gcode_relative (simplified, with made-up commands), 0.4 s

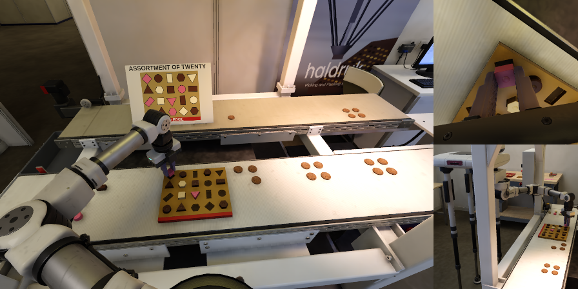R 741 142 48, -1 0 -100, 72 -69 -1, 23. Base. Head -4 42. Camera 253 -6 615, 74 -5 -67, -7 -100 0

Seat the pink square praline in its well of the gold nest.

G91 G1 X0.0 Y0.5 Z-15.3 A0.0 B-0.2 C-0.4 S19.6
